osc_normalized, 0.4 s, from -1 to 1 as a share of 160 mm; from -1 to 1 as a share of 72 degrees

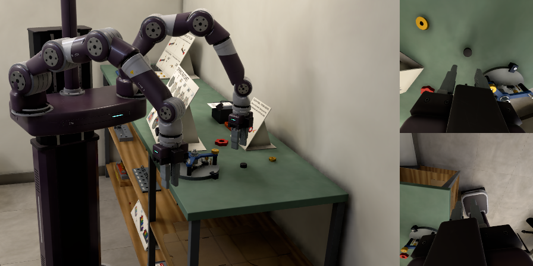R 513 50 117, 1 0 -100, -1 -100 0, 21. L 320 491 87, 0 0 -100, 25 -97 0, 44. Base. Camera 1616 -700 756, -74 58 -34, 60 80 4

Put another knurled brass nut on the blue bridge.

[0.000, 0.000, 0.000, 0.000, 0.000, 0.000, 0.55, 0.075, 0.255, -0.038, -0.004, -0.010, 0.558, 0.07, 0.000, 0.000, 0.000]
